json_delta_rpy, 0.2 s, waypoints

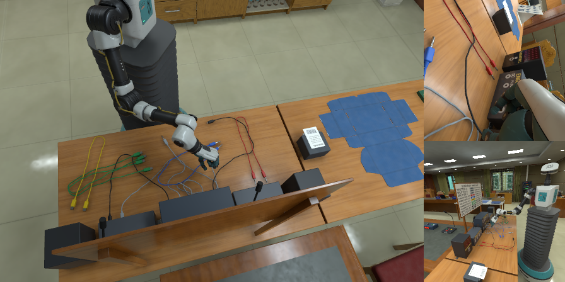R 555 -383 113, 29 -37 -88, 83 56 3, 14, tips 15 26 124, 15 68 126, 7 43 74, -10 40 66, -22 39 59. Base. Camera 650 -812 1231, -11 44 -89, 91 40 8

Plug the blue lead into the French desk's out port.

{"arm": {"position": {"x": -5.1, "y": 11.0, "z": -3.8}, "rotation": {"roll": 7.7, "pitch": 4.3, "yaw": -6.2}, "thumb": {"thumb_x": 0.1, "thumb_y": -0.8, "thumb_z": 0.1}, "index": {"index_x": -0.1, "index_y": -0.3, "index_z": 0.0}, "middle": {"middle_x": 0.0, "middle_y": 0.1, "middle_z": 0.2}, "ring": {"ring_x": 0.0, "ring_y": -0.1, "ring_z": 0.0}, "little": {"little_x": 0.2, "little_y": 0.0, "little_z": 0.0}}, "base": {"forward": -0.1, "left": 0.1, "turn_left": 0.0}}
